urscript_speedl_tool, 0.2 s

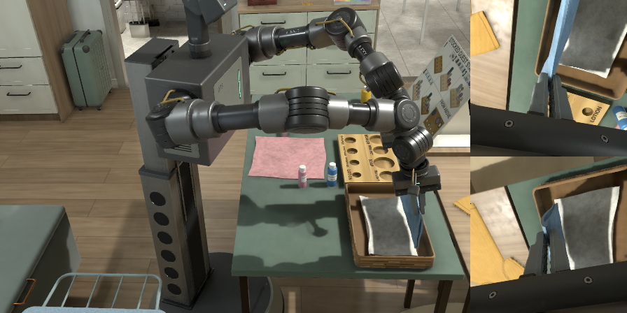R 428 913 1055, 20 98 -2, -98 20 8, 6. L 447 913 1272, 20 98 -2, -98 21 8, 4. Base. Camera 1081, -3 56 83, 100 6 0

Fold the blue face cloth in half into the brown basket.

speedl(in_tool([0.001, -0.003, 0.015, 0.00, 0.00, 0.00]), a=5) # right
rq_move(238) # right
speedl(in_tool([0.001, -0.003, 0.017, 0.00, 0.00, 0.00]), a=5) # left
rq_move(250) # left
set_base([0.000, 0.000, 0.00])
